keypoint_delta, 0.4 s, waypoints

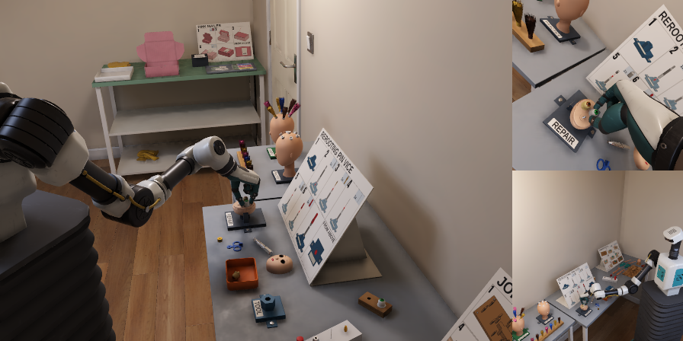R -56 700 1276, 1 100 0, 92 -1 40, 6, tips 15 32 124, 16 60 126, 6 45 62, -10 43 56, -22 42 51. Base. Camera 778, -2 42 91, 100 4 0

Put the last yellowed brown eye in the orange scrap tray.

R499475507491500500509500500t500494500i499507500m500499507r500497505l500498505 B500500500
